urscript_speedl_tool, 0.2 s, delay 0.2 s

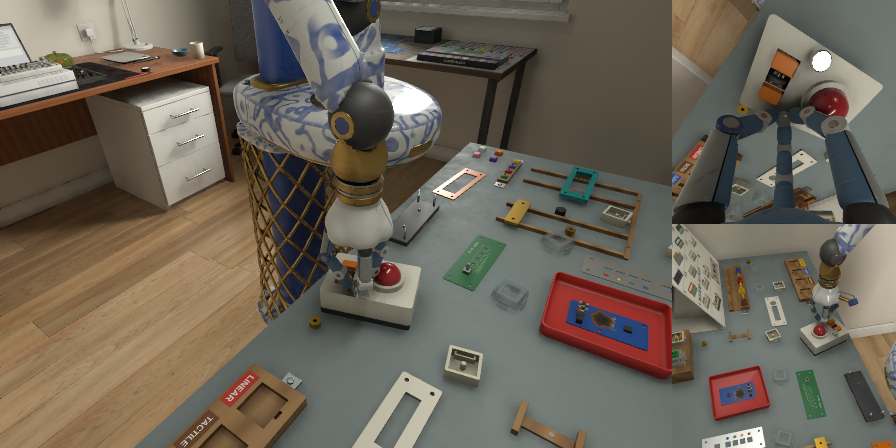R 24 413 460, 0 100 1, 94 1 -34, 12, tips 0 -15 147, 12 7 147, -11 7 146. Base. Camera 480, -1 56 83, 100 2 0

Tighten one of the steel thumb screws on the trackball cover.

speedl(in_tool([0.000, 0.000, 0.000, 0.01, -0.01, 2.24]), a=5)
rq_move(254)
set_thumb([0.000, 0.000, 0.000])
set_index([0.000, 0.000, 0.000])
set_middle([0.000, 0.000, 0.000])
set_base([0.000, 0.000, 0.00])
